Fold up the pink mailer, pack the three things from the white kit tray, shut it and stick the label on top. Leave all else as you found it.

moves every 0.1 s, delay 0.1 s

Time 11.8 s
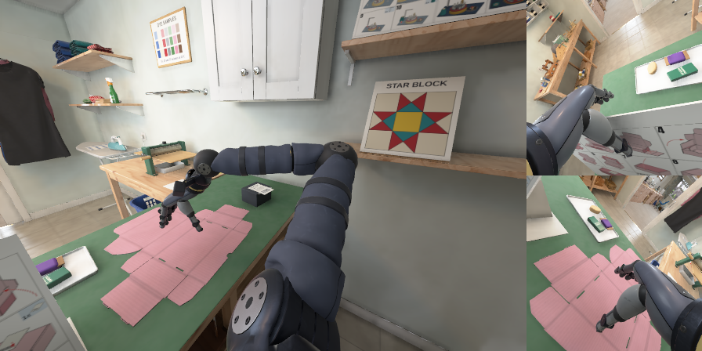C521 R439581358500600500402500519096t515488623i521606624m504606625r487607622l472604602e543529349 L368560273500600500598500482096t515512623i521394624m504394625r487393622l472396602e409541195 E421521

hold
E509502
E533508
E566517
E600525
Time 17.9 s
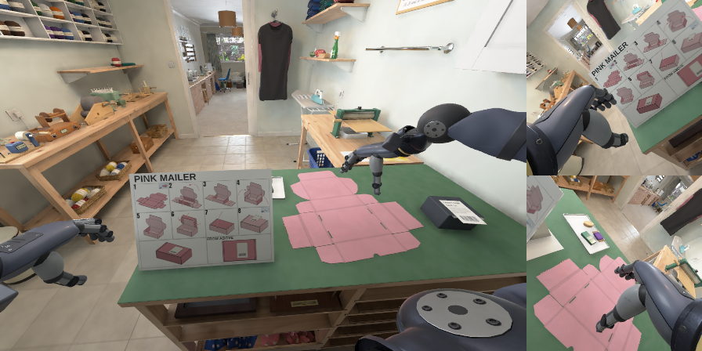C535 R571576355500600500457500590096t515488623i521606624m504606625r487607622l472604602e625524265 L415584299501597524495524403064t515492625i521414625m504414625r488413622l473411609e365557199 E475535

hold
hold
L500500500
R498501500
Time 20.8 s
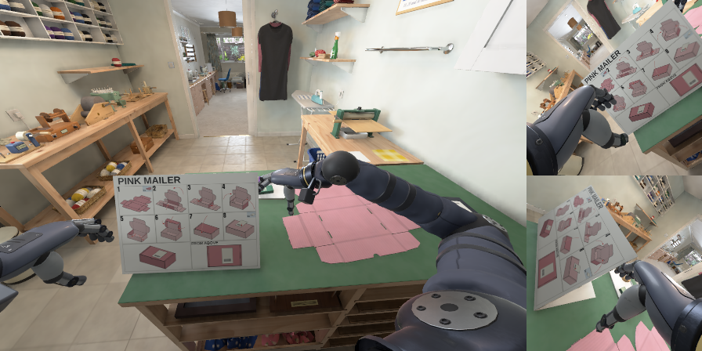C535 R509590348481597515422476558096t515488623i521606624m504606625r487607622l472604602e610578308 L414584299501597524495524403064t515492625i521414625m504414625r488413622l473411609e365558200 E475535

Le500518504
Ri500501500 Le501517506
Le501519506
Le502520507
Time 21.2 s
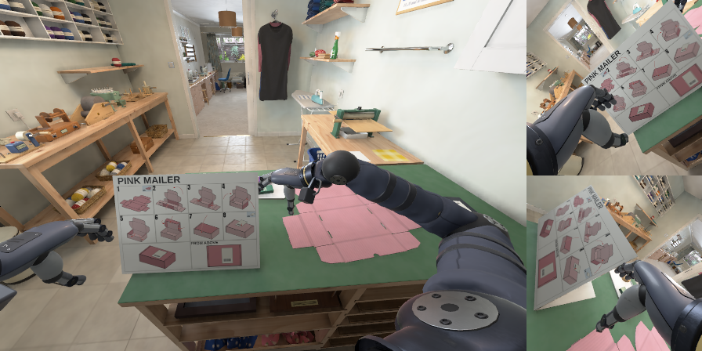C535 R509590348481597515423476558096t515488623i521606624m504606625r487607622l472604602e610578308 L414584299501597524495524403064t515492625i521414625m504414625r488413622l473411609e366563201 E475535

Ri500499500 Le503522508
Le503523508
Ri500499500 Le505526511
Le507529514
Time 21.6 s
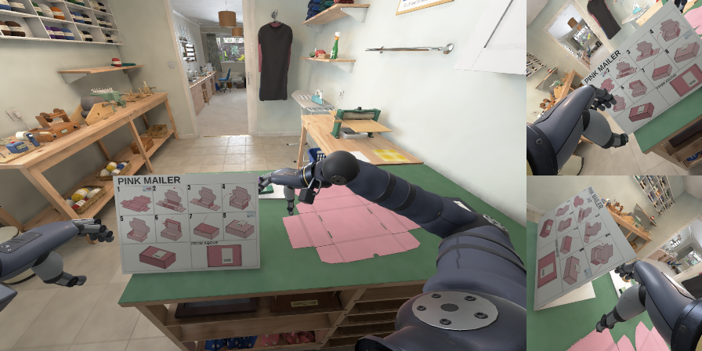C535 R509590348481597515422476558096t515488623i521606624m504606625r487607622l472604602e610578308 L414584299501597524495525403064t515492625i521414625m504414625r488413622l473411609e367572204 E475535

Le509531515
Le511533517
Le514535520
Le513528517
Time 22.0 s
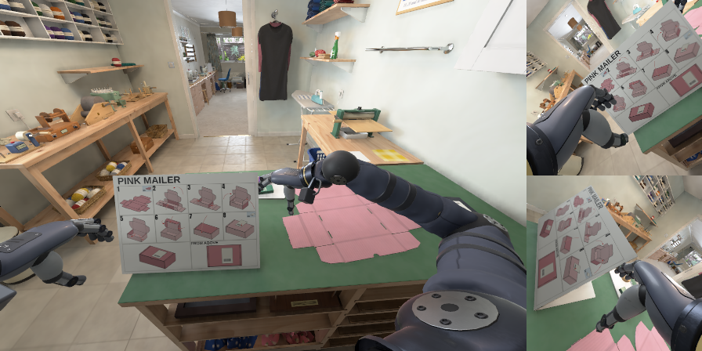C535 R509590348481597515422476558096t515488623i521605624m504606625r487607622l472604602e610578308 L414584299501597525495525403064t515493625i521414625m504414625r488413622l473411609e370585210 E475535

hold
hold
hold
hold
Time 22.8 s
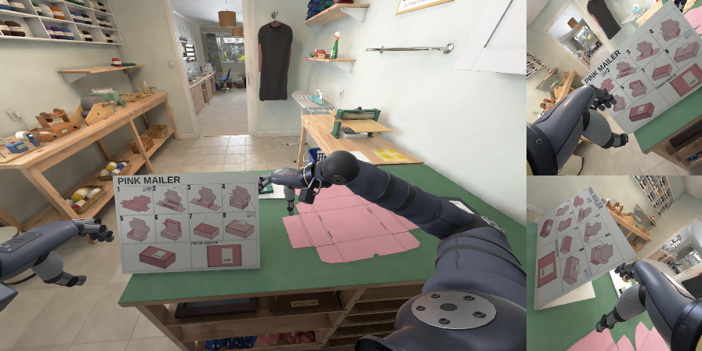C535 R509590348481597515422476558096t515488623i521606624m504606625r487607622l472604602e610579308 L414584299501597524495524403064t515493625i521414625m504414625r488413622l473411609e373593214 E475535

Re484531501
Re481531501
Re484525501
hold
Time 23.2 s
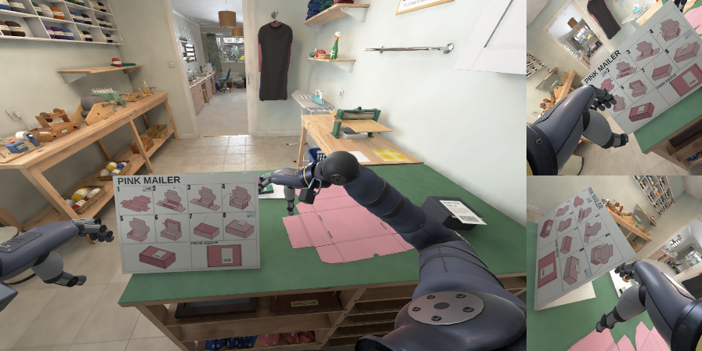C535 R509590348481597515423476558096t515488623i521606624m504606625r487607622l472604602e603591309 L414584299501597524495524403064t515493625i521414625m504414625r488413622l473411609e373593214 E475535

R500500500500500500500
hold
hold
R503499499t500501500i500499500m500499500r500499500 L494500498498499493500
R506499498i500499501l500499501 L488500497496497485500
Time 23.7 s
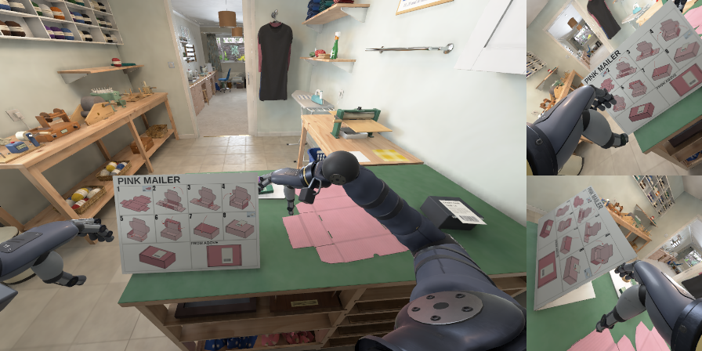C535 R509590348481597515423476558096t515488623i521606624m504606625r487607622l472604602e601594309 L414584299502597524496524403064t515493625i521414625m504414625r488413622l473411609e373592214 E475535

R506500497r500499500 L486500496495496482500
R506500498t500501501i500499501m500498500r500499500 L487500496495496482500t500499500i500501500
R507500499r500499500 L487501497495496482500t499500500
R507500499i500498501m500498500r500498500l500499500 L488502498495496482500r500501500l500501500
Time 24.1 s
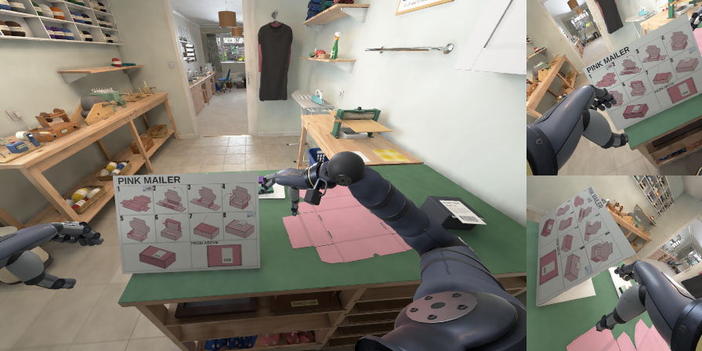C535 R512590347481597515423476558096t515489623i521605625m504605625r488605622l472603603e604593307 L410584297526595518507517402063t515492625i521414625m504414625r488413622l473411609e374593209 E475535

R506500498r500499500 L488502499495496482500
R506500498t500501500m500499500r500499500l500499501 L488502499495496482500e505508498
R506500499 L489502499495496482500t500499500m500501500
R506500499t500502501i500499500r500499500 L489503500495496483500t500501500m500500501
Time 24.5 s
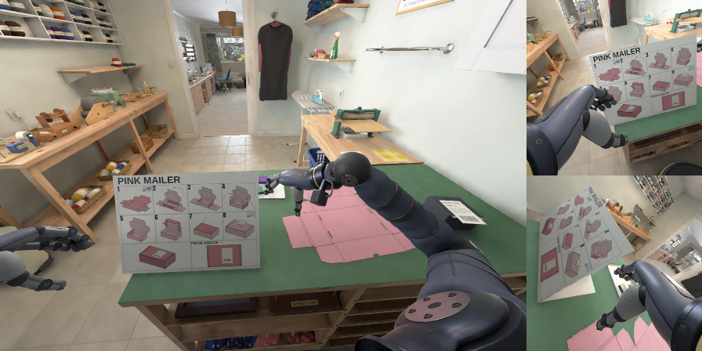C535 R515590347481597515423476558096t515491624i521603625m504603625r488604622l472602603e607592304 L405584297550586513516506401063t515492625i521414625m504414625r488414622l473412609e375596206 E475535

R506500499t500501500m500499500r500499500 L489503501495496483500t501496500i500503500m500501500
R506500499t500502501r500498500l500499501 L489504501494496482500t500499500i500501500m500501500r500501500l500501500
R507500499t500501500i500499500m500498500 L489504501495497482500t501496500i500502500
R507500499t500501500m500499500r500498500 L490504502495497483500t500500499i500499500m500501500r500502500
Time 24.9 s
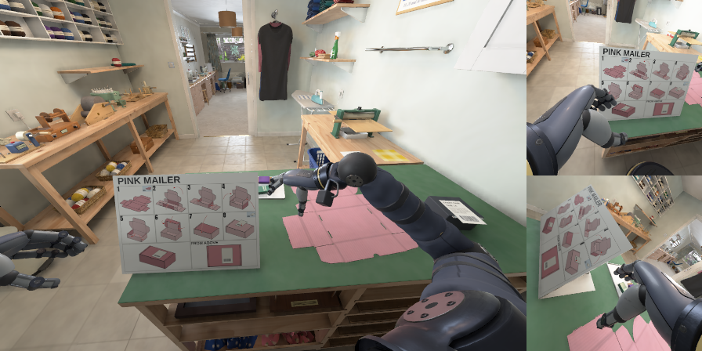C535 R518590346481597515423476558094t515492624i521601625m504602625r488602622l472600604e610592301 L401585297572568511521492403060t515490625i521416625m504415625r488414622l473413609e378600205 E475535

R506500500t500506501i500497501m500499500 L490504503495496483500t500500499r500501500
R506500500t500501500i500498500m500498500r500498500l500499500 L490505504495496482500t500499500i500501500r500501500l500501500
R507500500t500504501i500498500l500501500 L490506505495496482500t500500501i500501500m500501500r500501500
R507500500t500500499m500497500r500498500l500499500 L490507505494496483500t500499501i501500500m499500500r500502500l500502500
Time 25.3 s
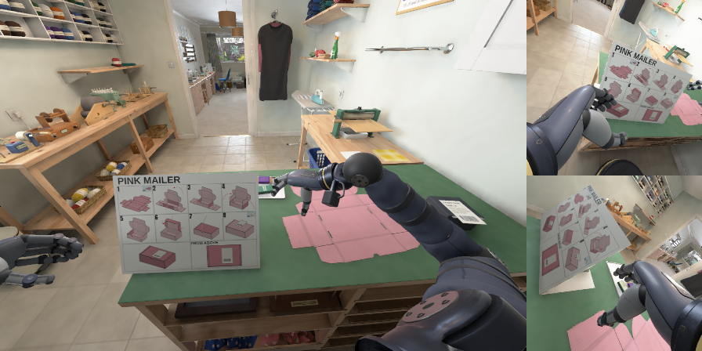C535 R521590346481597515423476558089t515496625i521598626m504600625r488600622l473597606e611592299 L397586299587548511523479405058t515489624i521417625m504415625r488415622l473414609e380604206 E475535

R507500500t500504500i500499500m500499500l500501499 L490507506495496483500t500494500i500502500m500501500l500501500
R506500501t499500499m500497500r500498500l500499500 L491507507495496483500t500498500m500503500r500502500l500502500
R506500502t500504501i500497500 L491507508496497484500t500495500i500504500m500502500l500501500
R506500502t500499500i500498500m500497500r500498500l500499501 L491507509496497486500t500501500i500502500m500503500r500502500l500502500
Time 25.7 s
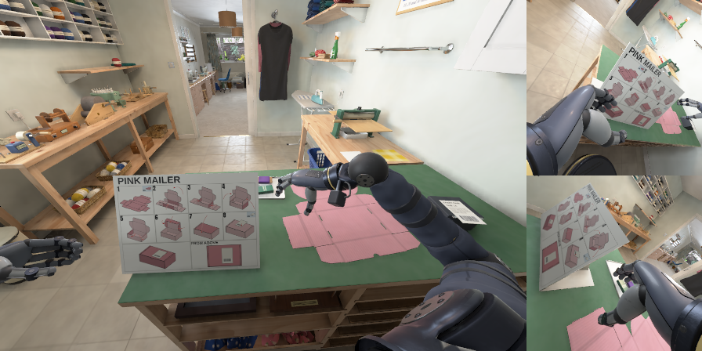C535 R523590347481597515423476558084t515498624i521597626m504597625r488598622l472598605e612593297 L393588302596526513521467408053t515486625i521419625m504418625r488418622l473416609e382607208 E475535

R506500502 L492508510496497487500t500497500i500502500m500501500
R506500502i500501500m500499500r500498500l500498501 L492508510496497489500t500500499m500503500r500502500l500502500
R505500502t500504500i500499500m500499500 L493508511497497490500t500496500i500502500m500501500
R505500503t500502500i500498500m500498500r500498500 L493508512498498491500t500499500i500502500m500503500r500503500l500502500
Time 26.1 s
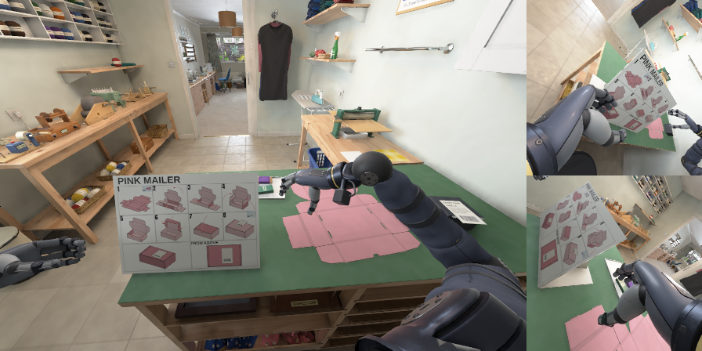C535 R526590347481597515423476558083t515498625i521596626m504596625r488596622l472596606e612593295 L390591305598511515519459411050t515485624i521420625m504420625r488419622l473418609e383608211 E475535

R505500503t500506501i500497500 L493508512498498492500t500496500i500503500m500501500
R505500503t500501500m500497500r500498500l500499501 L492508513498498493500t499500500m500503500r500503500l500502500
R505500503t500503500m500499500 L493509513498499494500t500496500i500502500m500501500l500502500
R505500503t500508500i500497500m500498500r500498500l500498501 L493509514499499495500t500499500i500502500m500503500r500503500l500503500
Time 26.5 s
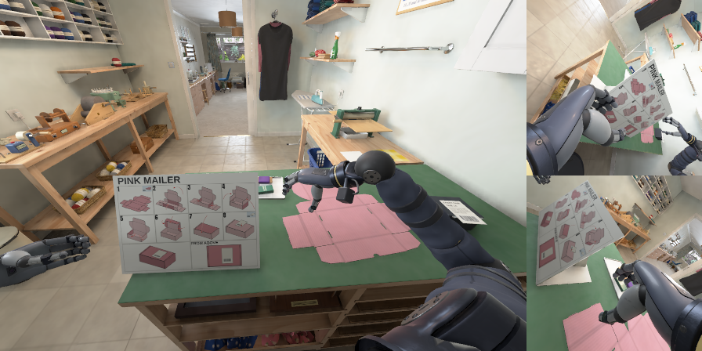C535 R528590349481597515423476558076t515502625i521593626m504593625r488594622l472596607e613594295 L387594311598500518516455412045t515482624i521423625m504422625r488422622l473420609e385610216 E475535

R504500503t500499500i500500499m500499500 L493509514499499497500t500497500i500502500m500501500
R504500503t500505500i500496500m500496500r500497500l500498501 L493509515499499498500t500492498i500505499m500503499r500503500l500503500
R504500503t500496499i500499500m500498500l500499500 L493511518t500499500i500501500m500501500
R504500503t500503499i500498500m500499500r500498500l500498501 L494516522t500493499i500505500m500503500r500504500l500505500
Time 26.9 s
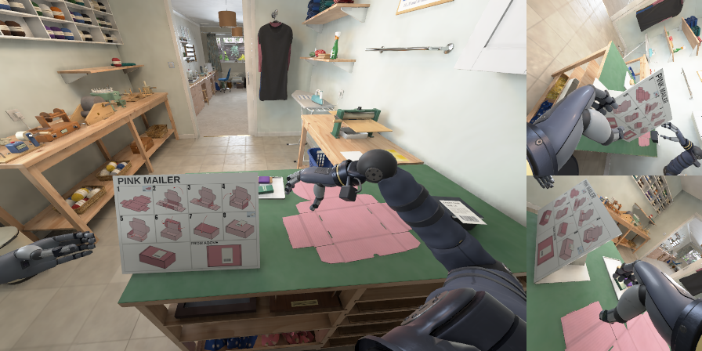C535 R530590350481597515423476558069t515506625i521590625m504590625r488591622l472593608e613594294 L384599319598495519514453413035t515476623i521427625m504425625r488426622l473424609e386609224 E475535

R504500504t500497499 L494523529t500501501i500502501
R504500504t500499500r500498500l500499500 L497529534t500498500i500505500m500505500r500505500l500505500
R503500505t500499500i500499500m500498500 L504525527t500500501m500505500
R503500505t500501500i500498500m500497500r500498500 L512517516t500498500i500504500m500505500r500504500l500503500
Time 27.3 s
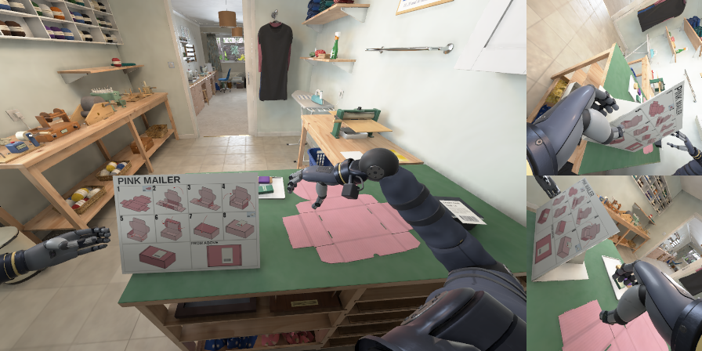C535 R531590351481597515423476558071t515504624i521589625m504591625r488590622l473590609e613595293 L382608330598495519514453413031t515475624i521430626m504428625r488430622l473428609e387607234 E475535

R503499504500499500500t500506500i500497500m500499500 L518509508i500502500m500501500
R502498503t500502500m500497500r500498500l500499501 L521505504t501491498i500506499m500502499
R502499505t500505500i500497500m500498500 L522502501t500499500i500501500m500502500l500501500
R502500505t500499500i500499500 L521502500t500496499i500503499m500502500
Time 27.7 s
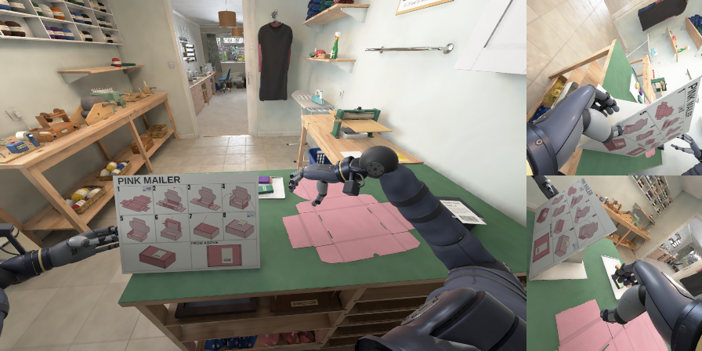C535 R532590354481597514422476558064t515508624i521587625m504588625r488588621l472590609e613594294 L390612333598496519515453413022t516471623i521435625m504431625r488433622l472430609e391610237 E475535

R501500503 L513501499t499503501i500498500
R500500501 Lm500501500
R500500500
hold
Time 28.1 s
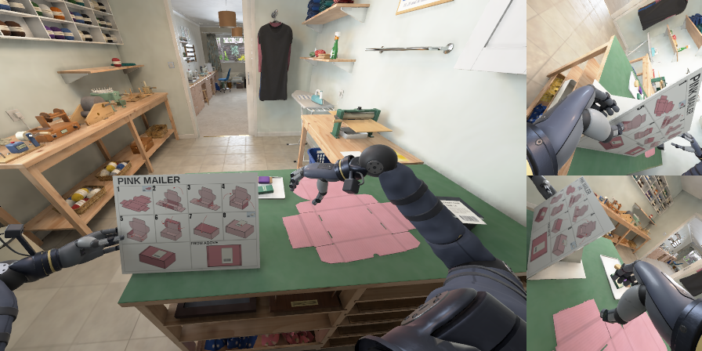C535 R532590355481597514422476558064t515508624i521586625m504587625r488587622l473589609e613594294 L395612333598496519515453413023t515472624i521434625m504433625r488433622l472431609e393613234 E475535

hold
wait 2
L500500501
hold
hold
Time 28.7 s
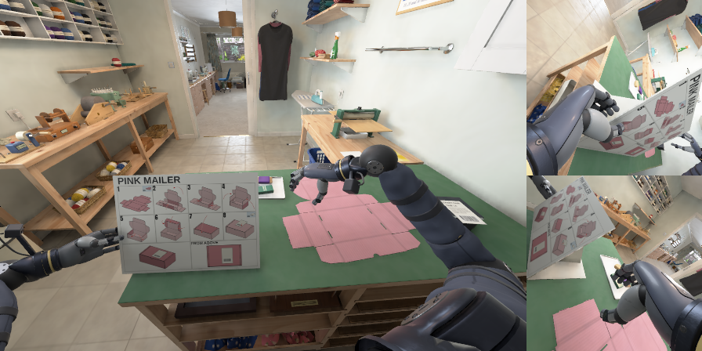C535 R533590355481597514422476558064t515507624i521586625m504587625r488587622l473589609e613594294 L395612333598496519515452413024t515472624i521434625m504434625r488433622l472431609e393613234 E475535

hold
Lt500495500i500503500m500504500r500505500l500505500
hold
Li500504500m500504500r500505500l500505500
Lt500496500i500504500m500504500r500505500l500505500
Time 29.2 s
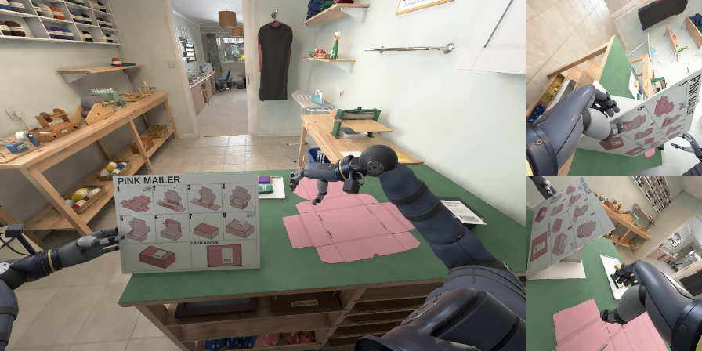C535 R533590355481597514422476558064t515507624i521586625m504587625r488587622l473589609e613594294 L395612333598496519515453413017t515469624i521436625m504437625r488437622l472435609e393613234 E475535

Lt500501500m500504500r500505500l500505500
Lt500501500i500504500m500504500r500505500l500505500
Li500504500m500505500r500505500l500505500
Li500504500m500505500r500505500l500505500
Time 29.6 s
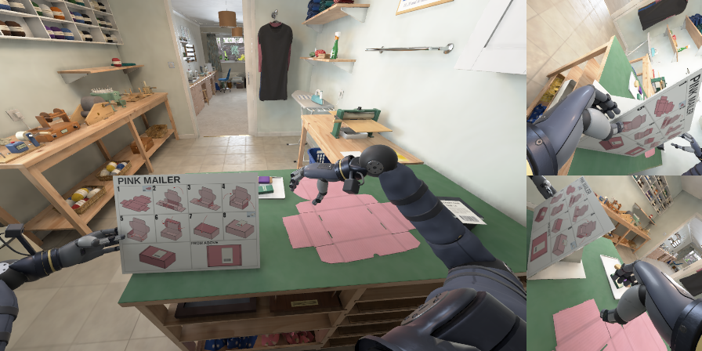C535 R533590355481597514422476558064t515507624i521586625m504587625r488587622l473589609e613594294 L395612333598496519515453413013t515469625i521441625m504442625r488443622l472441609e393613234 E475535

Li500504500m500505500r500505500l500505500
Li500504500m500505500r500504500
Li500504500m500504500
Li500504500
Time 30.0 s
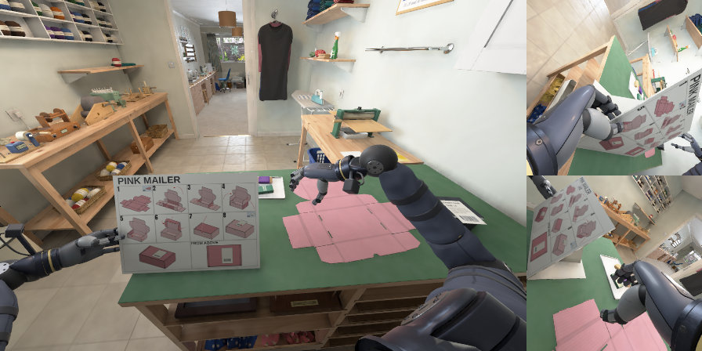C535 R533590355481597514422476558064t515507624i521586625m504587625r488587622l473589609e613594294 L395612333598496519515452413008t515469625i521445625m504448625r488448622l472446609e393613234 E475535

Lt500495499i500501500m500500499
Lt501490498i500503499m500501499
Lt500495500i500502500m500501500
Lt500495499i500502499r500504500l500504500
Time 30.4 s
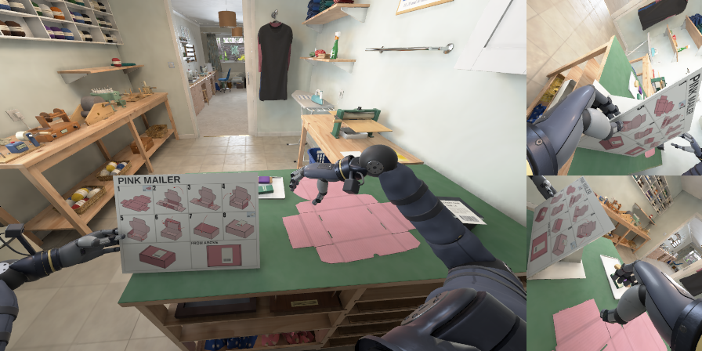C535 R533590355481597514422476558064t515507624i521586625m504587625r488587622l473589609e613594294 L395612333598496519515453413001t515465624i521449625m504449624r488449622l472447609e393613235 E475535

L503500501t500492497i499504498m500502499
L508500502t501487495i499506497m500503498
L512500503r500503499
L513500503t501487496i500506498m500503499r500503498l501501500
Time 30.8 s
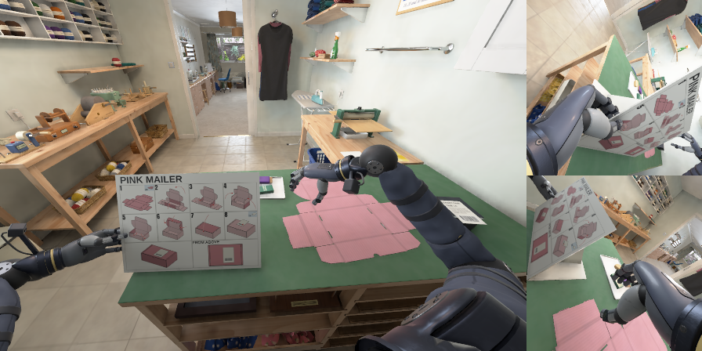C535 R533590355481597514422476558064t515507624i521586625m504587625r488587622l473589609e613594294 L397612334598496519515453413000t515464624i520450624m504450624r488451623l472450609e393613234 E475535

L513500503t501488496r500504498
L513500504
L513500504
L513500503l500501500
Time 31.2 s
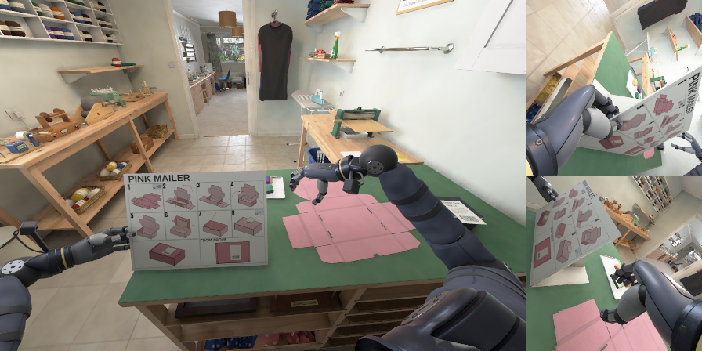C535 R533590355481597514422476558064t515507624i521586625m504587625r488587622l473589609e613594294 L402612335598496519515453413000t515464624i521450624m504450625r487451622l472450609e395615234 E475535

L510500502t500494498i500503499m500502499r501502499
Lt500499500i499500500m500501500r501500500l501500500
Lt500501500i500498500m500498500r500498500l499498500
Lt500502500i500497500m500497500r500497500l501498500
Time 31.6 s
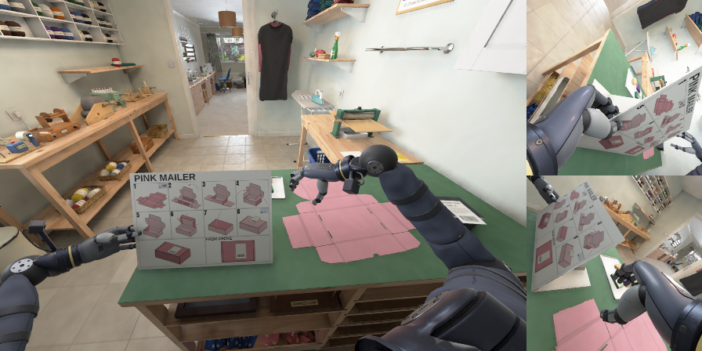C535 R533590355481597514422476558064t515507624i521586625m504587625r488587622l473589609e613594294 L405612336598496519515453413001t515466624i521450625m504450625r487451622l472450610e397616234 E475535

L500500500t500503500i501496500m500495500r499496500l499495500
Lt500508500i500489500m500488500r500494499l500489500
Lt500508500i500488500m500487500r501489500l500487500
Lt500504500r501491499
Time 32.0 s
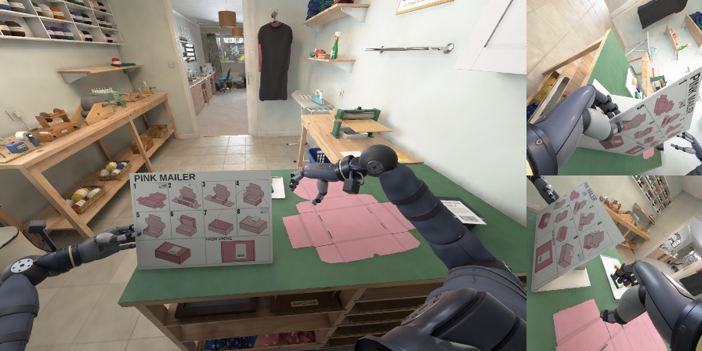C535 R533590355481597514422476558064t515507624i521586625m504587625r488587622l473589609e613594294 L405612336598496519515453413013t515471624i521443624m504442625r487446622l472443610e397616234 E475535

Lt500500501i500495501m500495501r500491500l500493500
Li500498501r500494500l500495500
L489499501t500500501i500497500m500498500r500494500l500495500
L468498501t500501500i500498500r500497500
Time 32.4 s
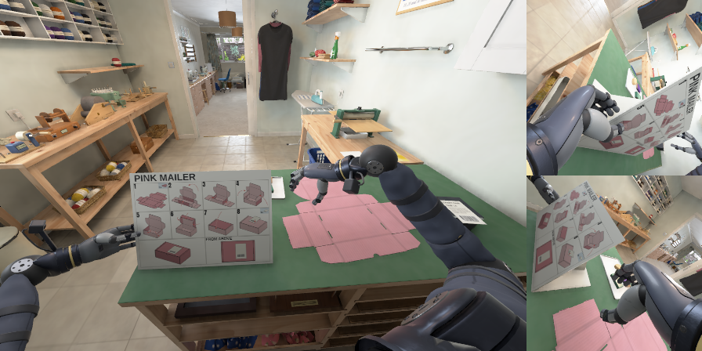C535 R533590355481597514422476558064t515507624i521586625m504587625r488587622l473589609e613594294 L405612336598496519515452413023t515473625i521435625m504434625r487435622l472433610e397616234 E475535

L461494497t500503499i500496500m500496500r500496500l500496500
L471489488
L486481477t500505499i500495500m500495500r500495500l500495500
L496472467t500504500i500496500r500496500
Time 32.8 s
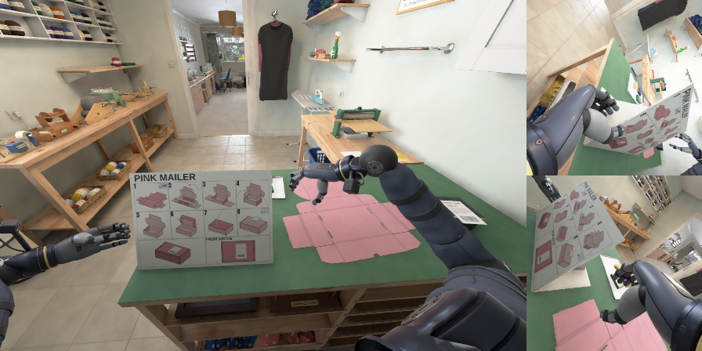C535 R533590355481597514422476558064t515507624i521586625m504587625r488587622l473589609e613594294 L392609333598495519515452413029t515475624i521431625m504431625r487430622l472429610e392611236 E475535

L502472466t500505500i500495500m500495500r500495500l500495500
L505476470
L506483477t500504500i500496500m500496500r500496500l500496500
L507488482500501500500
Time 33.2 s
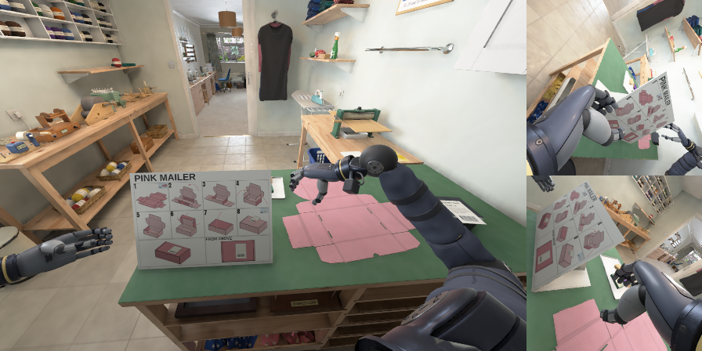C535 R533590355481597514422476558064t515507624i521586625m504587625r488587622l473589609e613594294 L393598320598496520515452413039t515480624i521426625m504426625r487425622l472423610e389612224 E475535

L507491485501501502500t500503500i500497500m501497500r500497500l500497500
L507491485501501503500
L506491486501501504500t500503500i500498500m500498500r500498500l500498500
L506492486502502505500
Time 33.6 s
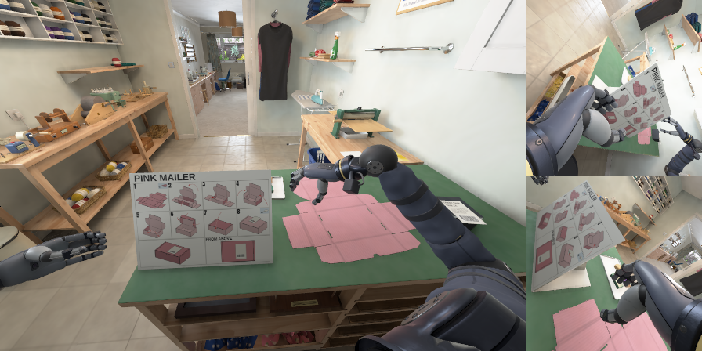C535 R533590355481597514422476558064t515507624i521586625m504587625r488587622l473589609e613594294 L396594313598499519516454413045t515483624i521423625m504422625r487422622l472420610e388613217 E475535

L506492487503502507500t500503500i500497500m500498500r500498500l500497499
L507492487502502508500i500498500m500498500r500498500
L507492487502502509500t500503500i500497500m500497500r500497500l500497500
L506492487503503510500m500498500
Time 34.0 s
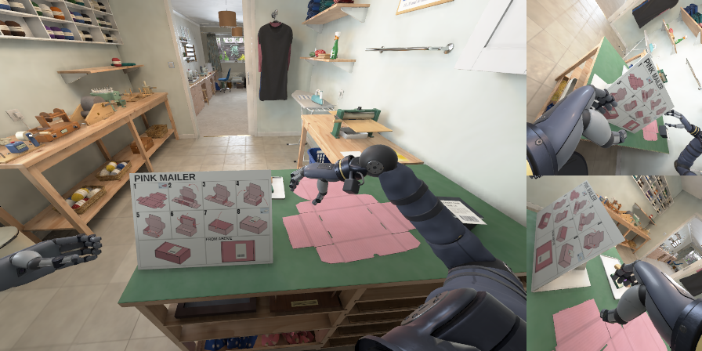C535 R533590355481597514422476558064t515507624i521586625m504587625r488587622l473589609e613594294 L399591307598509516519458411051t515486624i521420625m504420625r487420622l472417609e387612212 E475535

L506493488504503511500t500502500i500498500m500498500r500498500l501498500
L506493488504503513500
L506493489504503515500t500502500i500498500m500498500r500498500
L506492489504504516500l500499500
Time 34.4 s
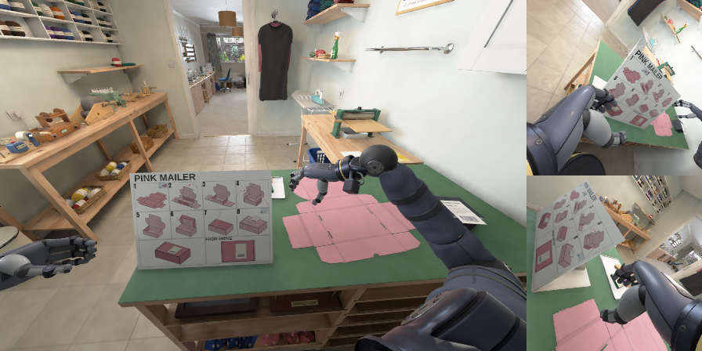C535 R533590355481597514422476558064t515507624i521586625m504587625r488587622l473589609e613594294 L401588301595529513522468408055t515488624i521418625m504418625r487418622l473415609e384609207 E475535

L506492490505504516500t500502500i500498500m500498500r500498500l500498500
L505493491505504517500
L505494492505504518500t500502500r500498500l500499500
L505494492505504518500i500499500m500499500
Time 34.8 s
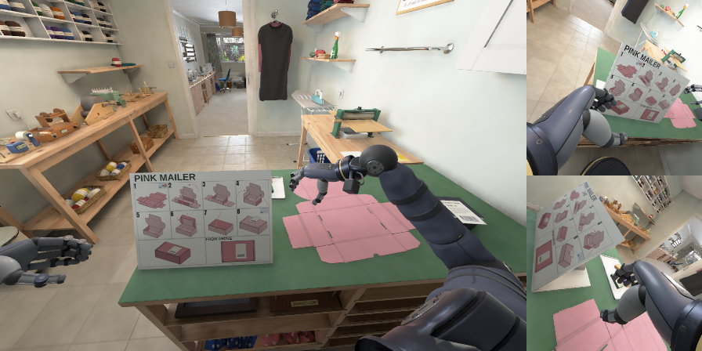C535 R533590355481597514422476558064t515507624i521586625m504587625r488587622l473589609e613594294 L403586297585551510523481405059t514490624i521416625m504416625r487416622l473413609e381605205 E475535

L505495493505504518500m500499500l500499500
L505495494505504518500
L505496495505504518500i500499500m500499500
L505496495505504518500
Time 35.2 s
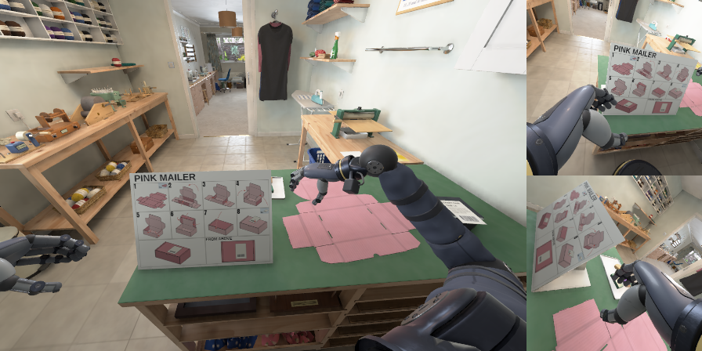C535 R533590355481597514422476558064t515507624i521586625m504587625r488587622l473589609e613594294 L405585295572569510522492403061t514491624i521416625m504415625r487415622l473412609e379601204 E475535

L505497495505504518500t501501500m500499500r500499500
L504497496505504518500
L504497496505504518500
L504497497506504518500
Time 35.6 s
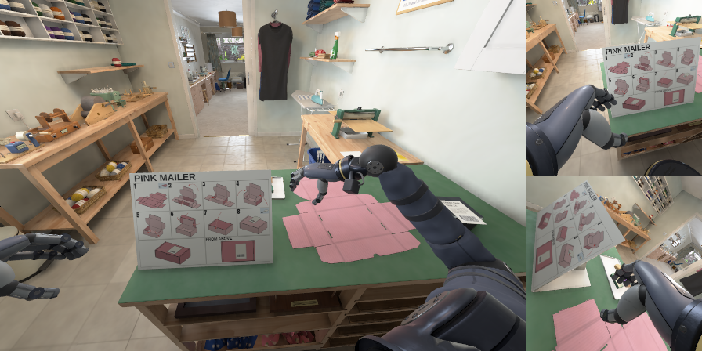C535 R533590355481597514422476558064t515507624i521586625m504587625r488587622l473589609e613594294 L406584293551585513516505401062t515492624i521415625m504415625r487414622l473412609e376597202 E475535

L504498497505504518500t500501500i500499500m500499500l500499500
L504498497505504517500
L504498497505504517500
L504499498505504518500
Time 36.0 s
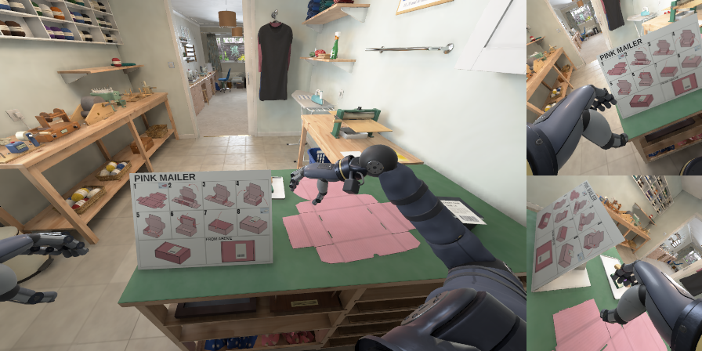C535 R533590355481597514422476558064t515507624i521586625m504587625r488587622l473589609e613594294 L406584292529594517508516402063t515492624i521414625m504414625r487414622l473411609e374594201 E475535

L504499499505504518500
L503500499505504518500
L502500499504503514500
hold
